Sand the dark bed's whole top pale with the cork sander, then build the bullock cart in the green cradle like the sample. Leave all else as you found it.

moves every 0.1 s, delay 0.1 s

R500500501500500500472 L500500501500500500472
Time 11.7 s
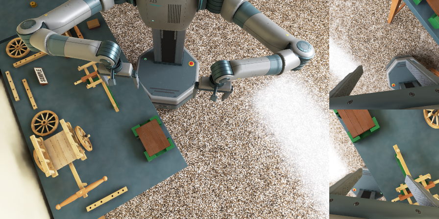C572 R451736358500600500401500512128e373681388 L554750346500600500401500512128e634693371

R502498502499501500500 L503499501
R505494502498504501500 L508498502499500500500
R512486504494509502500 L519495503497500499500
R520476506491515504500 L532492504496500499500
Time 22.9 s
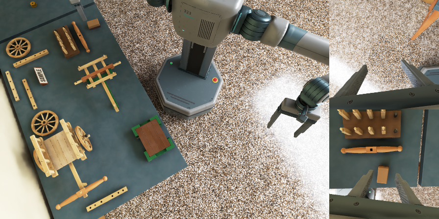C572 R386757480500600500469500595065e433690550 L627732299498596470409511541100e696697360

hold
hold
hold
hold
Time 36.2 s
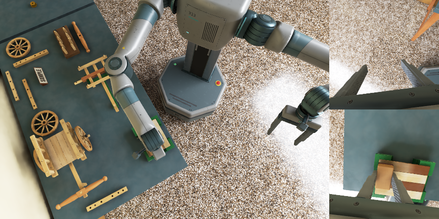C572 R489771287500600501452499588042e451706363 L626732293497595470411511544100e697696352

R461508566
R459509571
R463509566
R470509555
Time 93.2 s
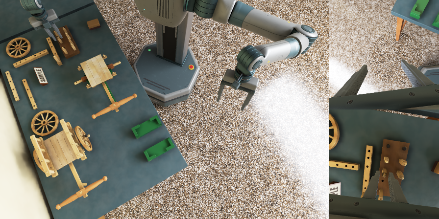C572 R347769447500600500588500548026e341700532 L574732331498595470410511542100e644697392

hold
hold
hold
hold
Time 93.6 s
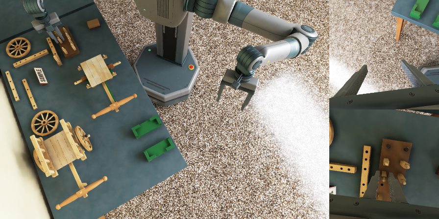C572 R347774447500600500588500548026e341700532 L574732331498595470410511542100e644697392

R500501501500500500474
hold
hold
hold
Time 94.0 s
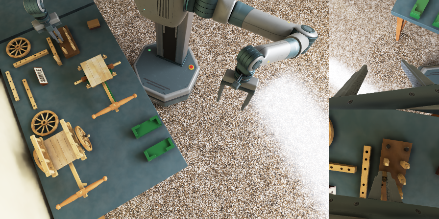C572 R347774447500600500588500548012e341700532 L574732331498595470410511542100e644697392

R501500501
R501496500
R501490501
R499478501
R497467502
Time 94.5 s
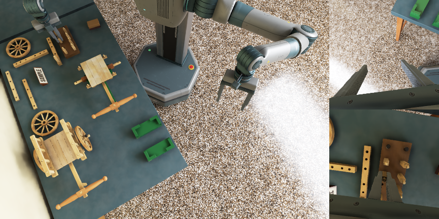C572 R347772447500600500588500548012e341700532 L574732331498595470410511542100e644697392

R490458503
R481454506
R469467509
R459487512
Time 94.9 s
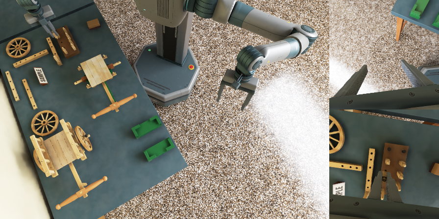C572 R343760448500600500588500548012e341699533 L574732331498595470410511542100e644697392

R455512513
R458529512
R467533509
R477529507
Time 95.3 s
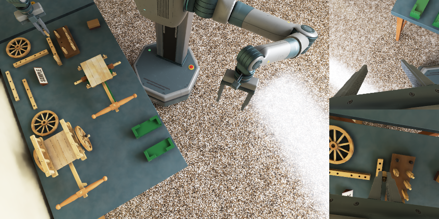C572 R331763452501600500588499548012e342699535 L574732331498595470410511542100e644697392

R487519504
R494510503
hold
hold
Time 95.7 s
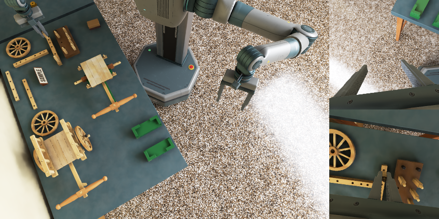C572 R326769453500600500588500548012e343699536 L574732331498595470410511542100e644697392

hold
R500505501
R500509500
R500512500500501500500
R500512500
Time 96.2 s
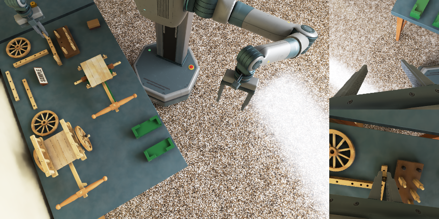C572 R326769453500600500588500548012e343699536 L574732331498595470410511542100e644697392

R500513501
R500513501
R501514501
R500514501
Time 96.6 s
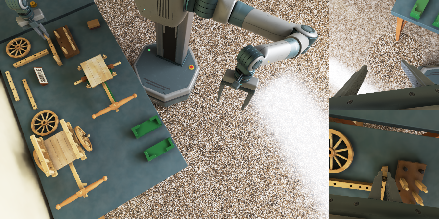C572 R326773453500600500588500547012e343700535 L574732331498595470410511542100e644696392

R500512501
hold
R500505501
R500502501
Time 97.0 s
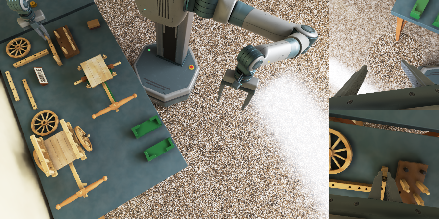C572 R326775453500600500588500547012e343700535 L574732331498595470410511542100e644696392

R500501501
hold
hold
hold
R501501501500500500514
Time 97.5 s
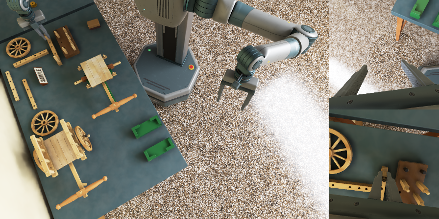C572 R326775453500600500588500547012e343700535 L574732331498595470410511542100e644697392

hold
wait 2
R500499500
R500494500
R500488500
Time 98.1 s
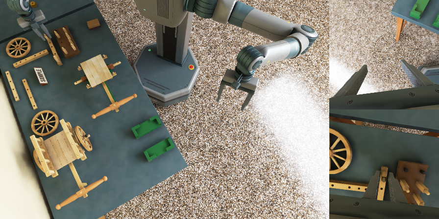C572 R326775453500600500588500547026e343700535 L574732331498595470410511542100e644697392

R500479501
R501472501
R504469498
R510468493
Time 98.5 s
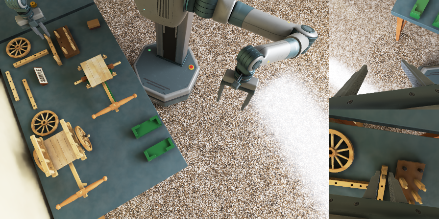C572 R326770453500600500588500547026e343699536 L574732331498595470410511542100e644697392

R523469484
R536471473
R549478463
R558487456500499500500
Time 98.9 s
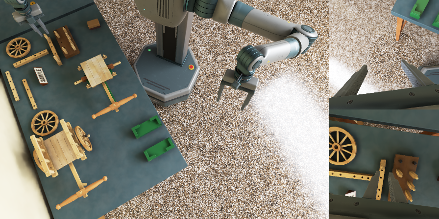C572 R331761449500600500588500547026e342699533 L574732331498595470410511542100e644697392

R560499455
R557508458e488501452
R546518466e490503460
R534525476e494504470
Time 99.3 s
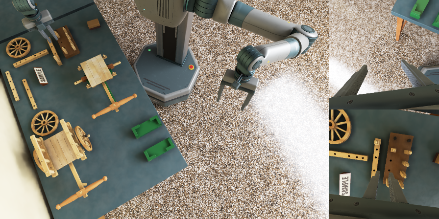C572 R348758435500600500588500548026e337699519 L574732331498595470410511542100e644696392

R521534486e497507483
R511537493
R504534498
R502527501
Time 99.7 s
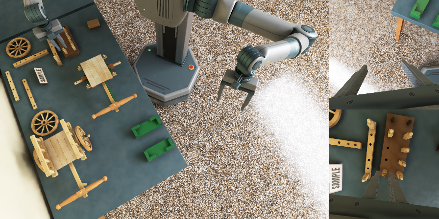C572 R356767429500600500588500548026e336701511 L574732331498595470410511542100e644696392

R500516501
hold
R500503501
hold
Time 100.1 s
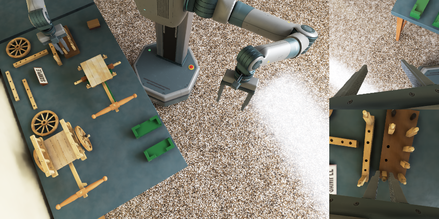C572 R357774429500600500588500548026e336702511 L574732331498595470410511542100e644696392

hold
hold
R501500501500500500474
hold
hold
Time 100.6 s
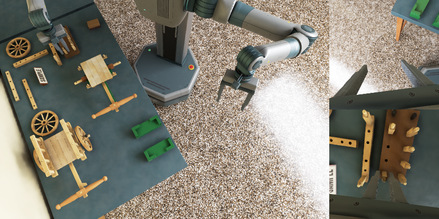C572 R357774429500600500588500548024e336702511 L574732331498595470410511542100e644696392

hold
R500497501
R500492501
R499486500
R498482500
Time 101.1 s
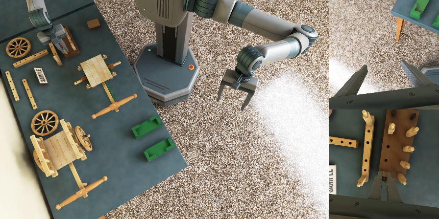C572 R357773429500600500588500548012e336702511 L574732331498595470410511542100e644696392

R492482500
R481485500
R469491500
R458499499
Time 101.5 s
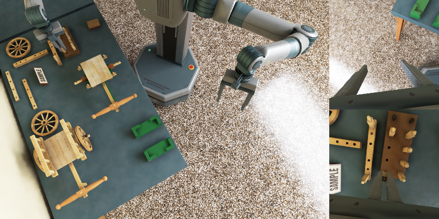C572 R355768429500600500588500548012e336701511 L574732331498595470410511542100e644696392

R457504500
R464506500
R475505501
hold
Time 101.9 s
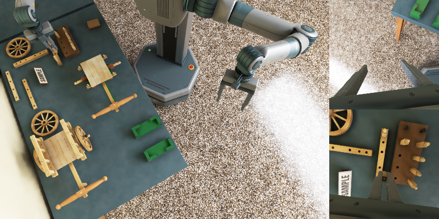C572 R343768428501600500588499548012e336701513 L574732331498595470410511542100e644696392

hold
hold
hold
hold
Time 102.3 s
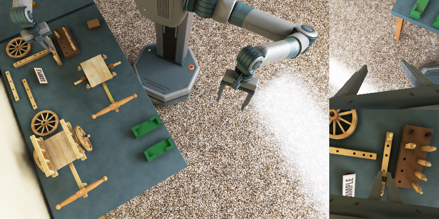C572 R339769428500600500588500548012e336701513 L574732331498595470410511542100e644696392

R500504500
R500508500
R501511500
R501512500
R501513501
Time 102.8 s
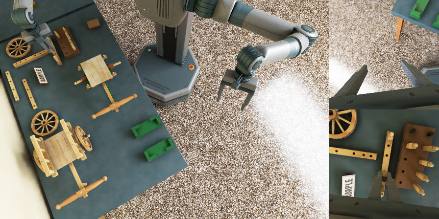C572 R339771428500600500588500548012e336702513 L574732331498595470410511542100e644696392

R501514501
R500514501
R500514501
hold
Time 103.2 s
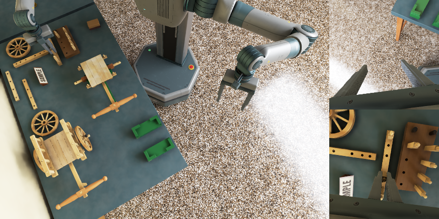C572 R339774428500600500588500548012e336703513 L574732331498595470410511542100e644696392

hold
R500504501
R500501501
R500500501
hold
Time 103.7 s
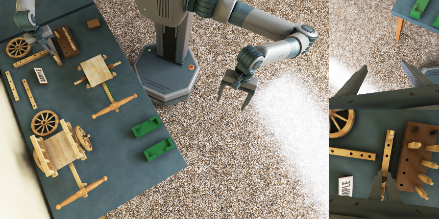C572 R339775428500600500588500548012e336703513 L574732331498595470410511542100e644696392

hold
hold
R500500501500500501514
hold
hold
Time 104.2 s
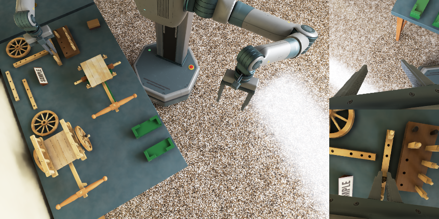C572 R339775428500600500588500548023e336703513 L574732331498595470410511542100e644696392

hold
R501497500
R501491500
R501482500
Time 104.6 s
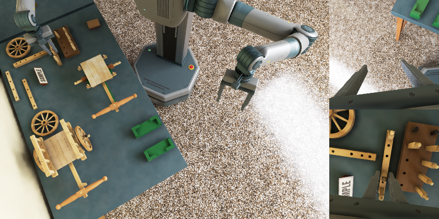C572 R339775428499600500588500548026e336703513 L574732331498595470410511542100e644696392

R500474501
R500469504
R501468510
R503469523
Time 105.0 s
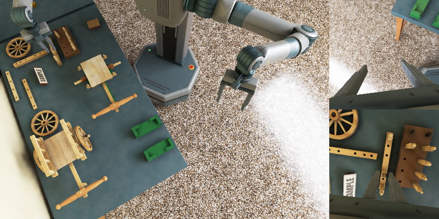C572 R339767428499600500588501548026e336702513 L574732331498595470410511542100e644696392

R504471541
R505478556
R505490567500500499500
R505503564
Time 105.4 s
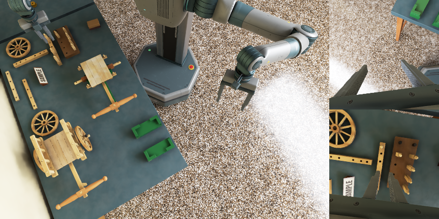C572 R340760437499600500588501548026e338699522 L574732331498595470410511542100e644696392

R505516552
R504527535
R502536520
R501538510
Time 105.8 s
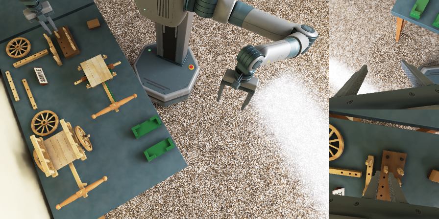C572 R342763455500600500588500548026e344698539 L574732331498595470410511542100e644696392

R501533504
R501523502
R500513501
hold
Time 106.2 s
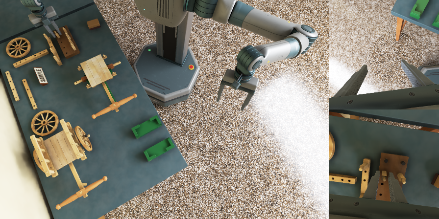C572 R342773457500600500588500548026e345698541 L574732331498595470410511542100e644696392

hold
hold
hold
R501500501500500500474
Re499503501
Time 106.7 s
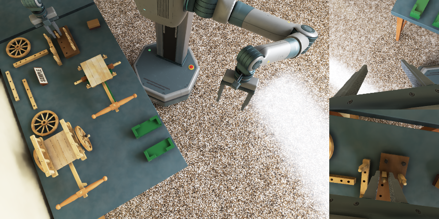C572 R342774457500600500588500548026e345698541 L574732331498595470410511542100e644696392

hold
hold
R500497500
R500492500
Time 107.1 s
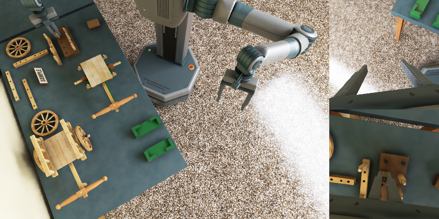C572 R342774457500600500588500548012e345699541 L574732331498595470410511542100e644697391

R500486500
R500481499
R496482493
R490485482
